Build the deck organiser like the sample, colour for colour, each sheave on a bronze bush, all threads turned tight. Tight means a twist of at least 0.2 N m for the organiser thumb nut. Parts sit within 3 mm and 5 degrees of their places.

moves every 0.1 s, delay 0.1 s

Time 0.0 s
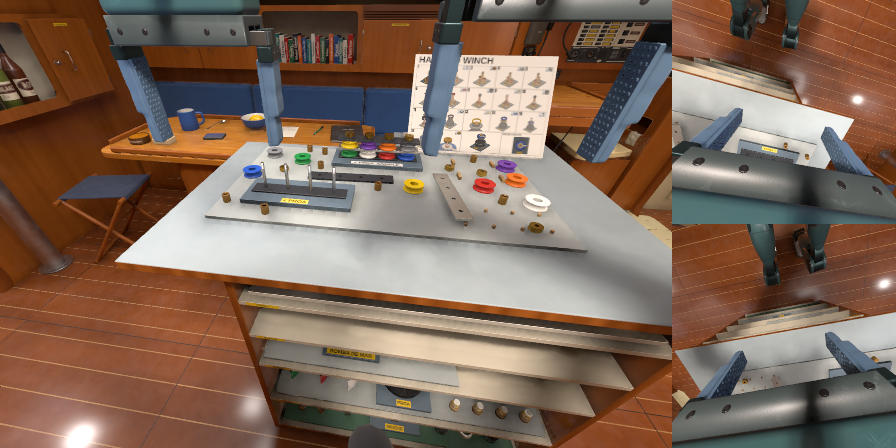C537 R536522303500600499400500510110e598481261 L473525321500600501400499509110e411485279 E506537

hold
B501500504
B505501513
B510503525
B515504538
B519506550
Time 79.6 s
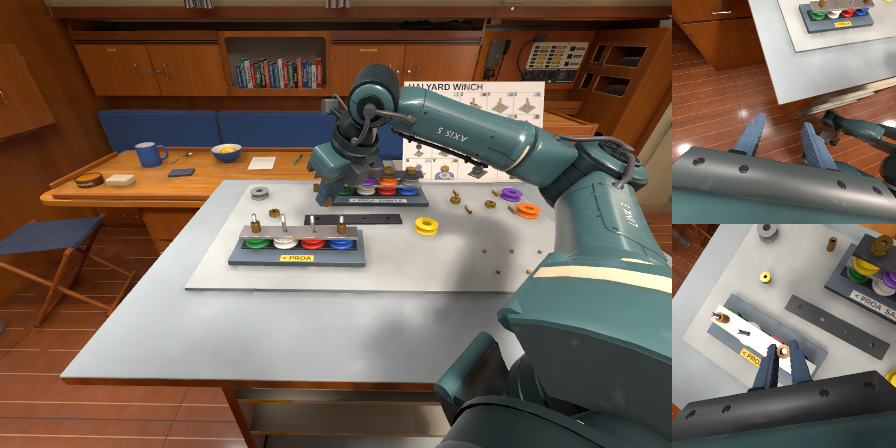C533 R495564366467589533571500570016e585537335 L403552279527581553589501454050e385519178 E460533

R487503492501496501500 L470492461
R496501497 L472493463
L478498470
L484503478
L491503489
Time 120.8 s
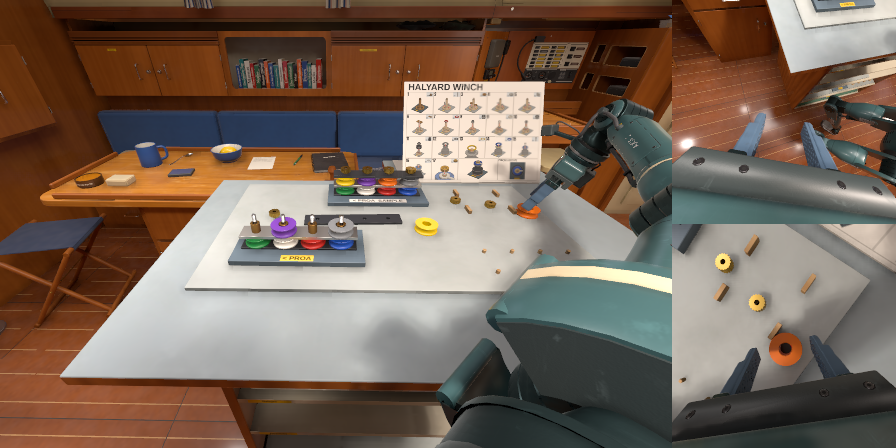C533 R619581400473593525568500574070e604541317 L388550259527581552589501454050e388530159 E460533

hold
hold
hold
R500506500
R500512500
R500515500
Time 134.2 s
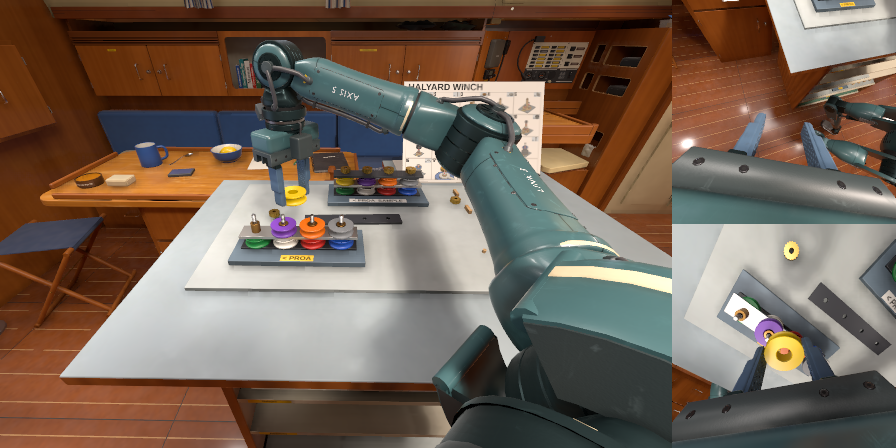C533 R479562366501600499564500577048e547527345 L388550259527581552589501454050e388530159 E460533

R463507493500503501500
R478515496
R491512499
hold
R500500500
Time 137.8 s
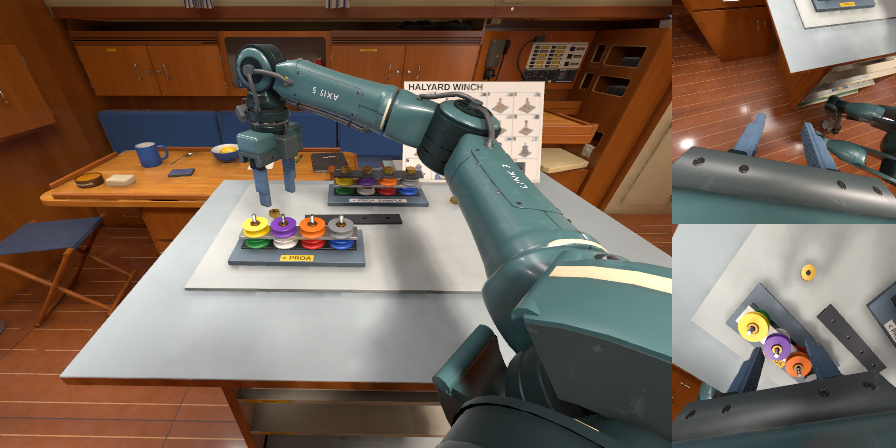C533 R478564371500600500548500588057e548528345 L388550259527581552589501454050e388530159 E460533

R538513521500483499500
R538514520500483499500
R538515520500483500500e526505496
R538515521500483500500
R537517521500484500500
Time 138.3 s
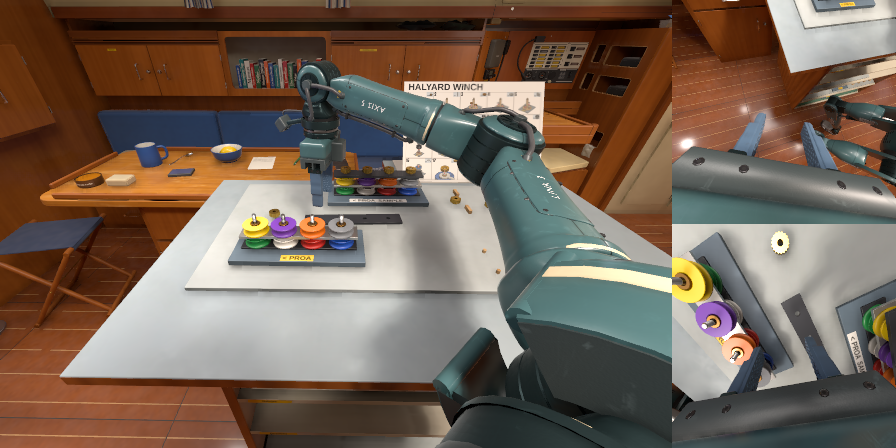C533 R497570382501600499521500598057e560532344 L388550259527581552589501454050e388530159 E460533

R534521518500485500500
R524523513500489500500
R513521507500494500500
R505513503501497500500
hold
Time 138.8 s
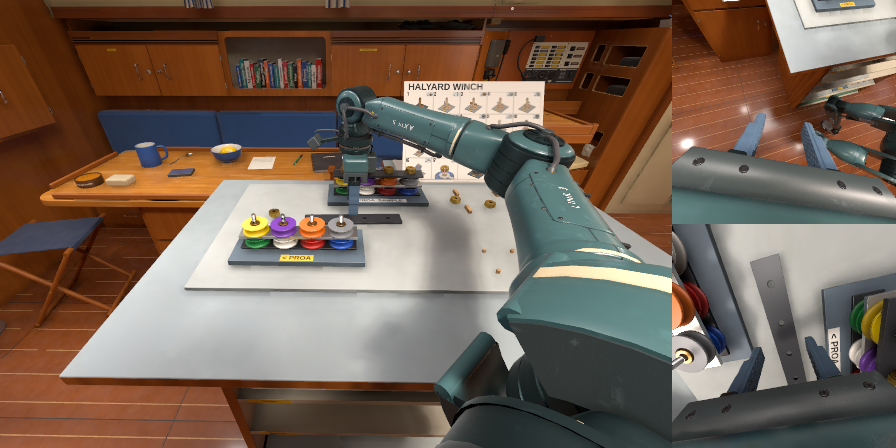C533 R511581390500600499498501600057e568536342 L388550259527581552589501454050e388530159 E460533

hold
hold
hold
R499506500
R498513501
R499516501
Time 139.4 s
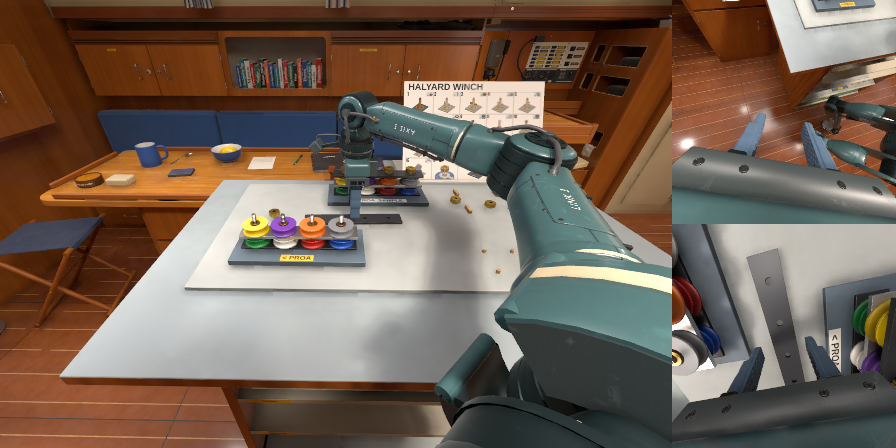C533 R512584390500600500497500600057e569537342 L388550259527581552589501454050e388530159 E460533

R500515500
R500510500
R500505500
hold
hold
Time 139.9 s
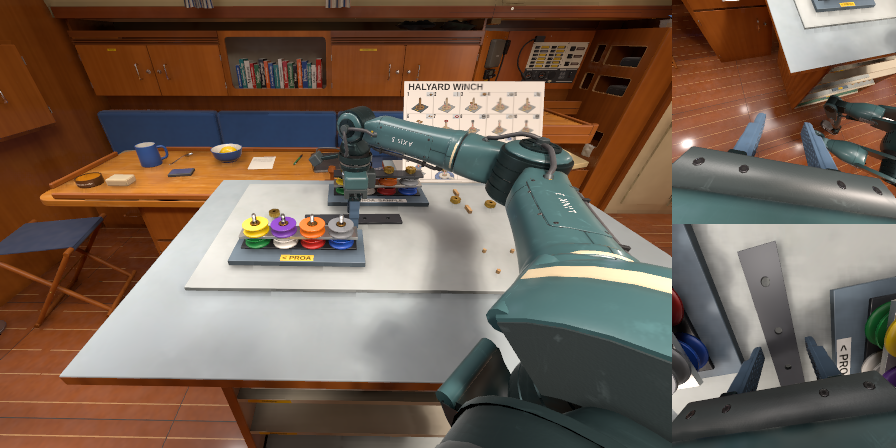C533 R511589390500600500497500600057e569539342 L388550259527581552589501454050e388530159 E460533

R500500500500500500460
R500500500500500500460
R500500500500500500460
R500500500500500500460
R500500500500500500461
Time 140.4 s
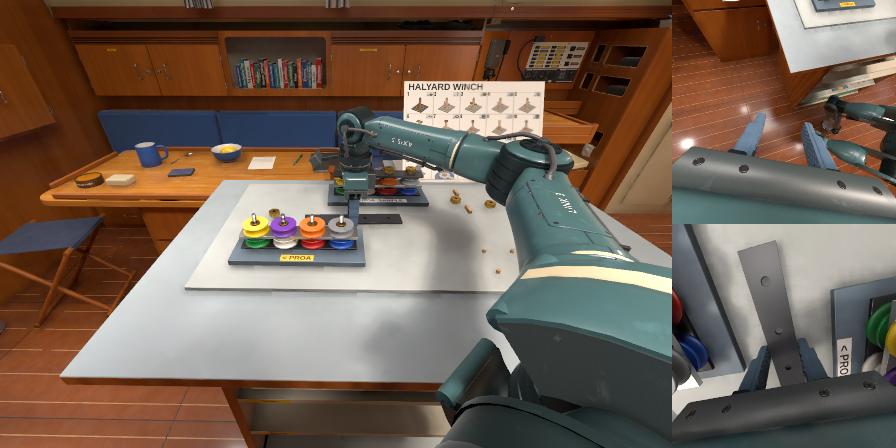C533 R511589390500600500497500600038e569539342 L388550259527581552589501454050e388530159 E460533

hold
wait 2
R497487497
R492475492
R483469483500501500500
R476469476
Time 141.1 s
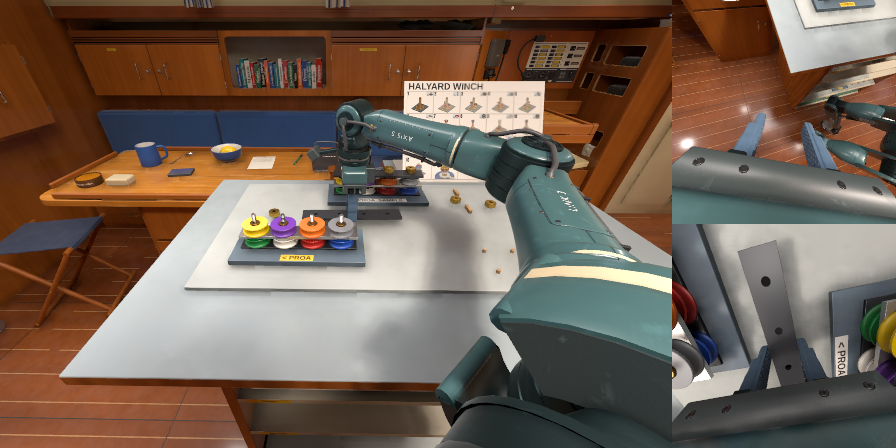C533 R509583388500600500498500600037e568536342 L388550259527581552589501454050e388530159 E460533

R472470473
R472472473500501500500e486487503
R471473473e483485503
R471473472499501500500
R470478471499501500500
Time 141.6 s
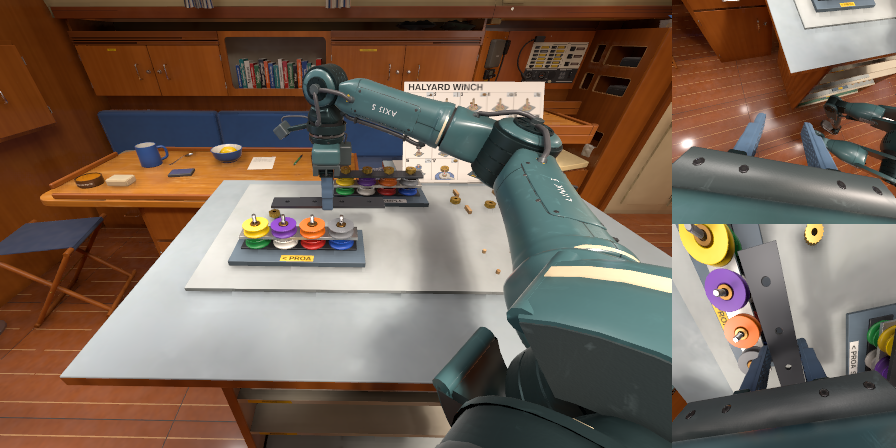C533 R494568373500600500499500600037e560530344 L388550259527581552589501454050e388530159 E460533

R472485472500501500500
R480500480500501500500
R489512489
R495512495
hold
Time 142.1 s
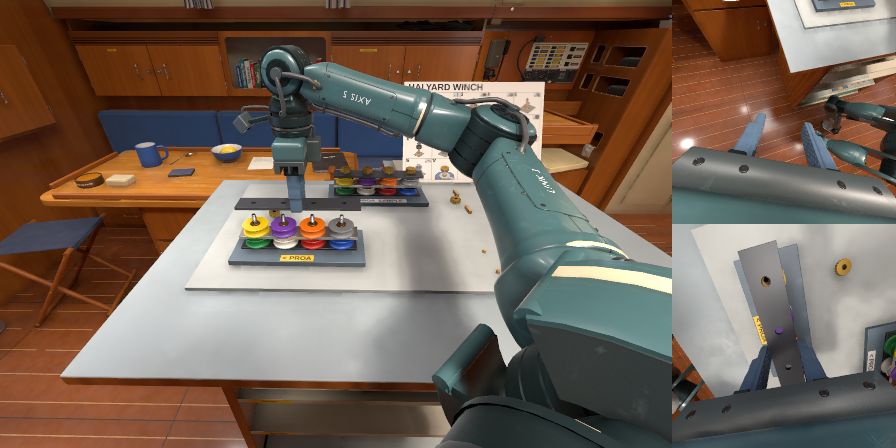C533 R484566362501600500501500600037e554529345 L388550259527581552589501454050e388530159 E460533

hold
hold
R500502501
R500505501501500500500
R500507500
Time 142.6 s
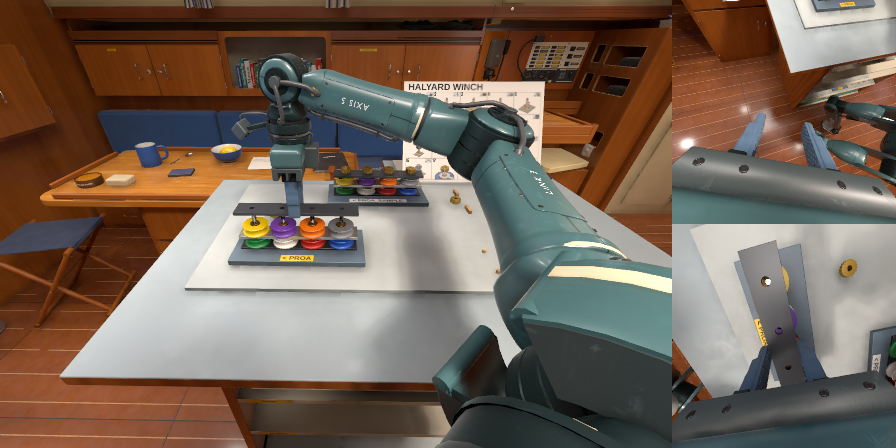C533 R483567362501600500501500600037e554529345 L388550259527581552589501454050e388530159 E460533

R500508500
R500511500
R500513500
R500510500
R499505500
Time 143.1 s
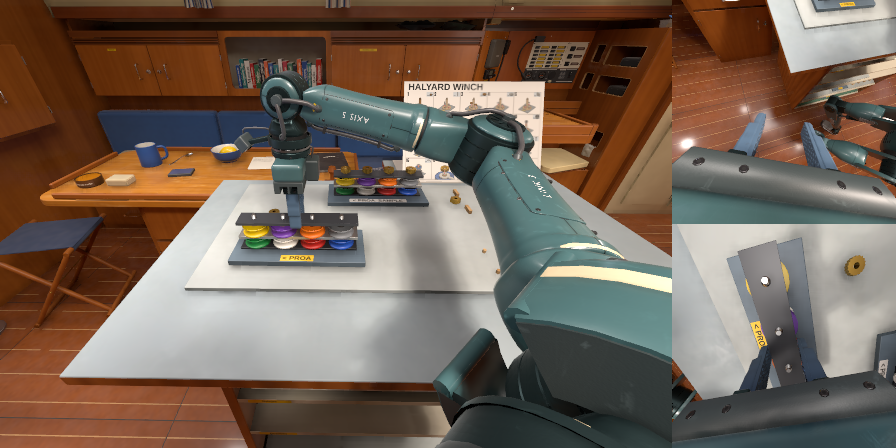C533 R483573362501600500501500600037e555532345 L388550259527581552589501454050e388530159 E460533

hold
R500500500
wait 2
R500499500500500500515
R501496500
R504484501500501500500
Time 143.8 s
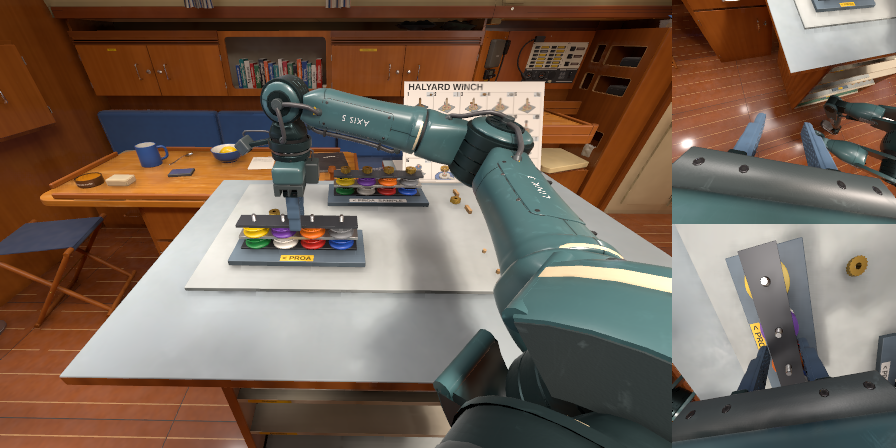C533 R483573362500600500501500600045e555532345 L388550259527581552589501454050e388530159 E460533

R509472503500502500496
R523472508501504501500
R537479514501507501500
R545488517501508501500
R547496518501508501500
